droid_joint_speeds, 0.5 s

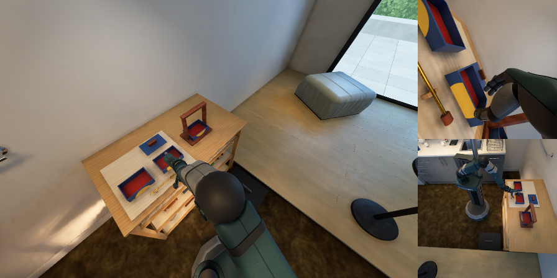R joints -94 53 96 -30 -29, 18 692 93, 26 46 -85, -44 84 32, 46, tips 15 17 124, 21 78 126, 4 77 126. Torso joints 711. Base. Head 58 52. Camera -22 237 815, 33 52 -79, 85 -53 0

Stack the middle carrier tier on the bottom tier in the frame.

[0.00, 0.03, -0.02, -0.02, -0.01, 0.58, 0.000, 0.009, 0.000, 0.000, -0.012, 0.000, 0.000, -0.011, 0.000, 0.000, -0.035, 0.000, -0.021, 0.00, 0.00]
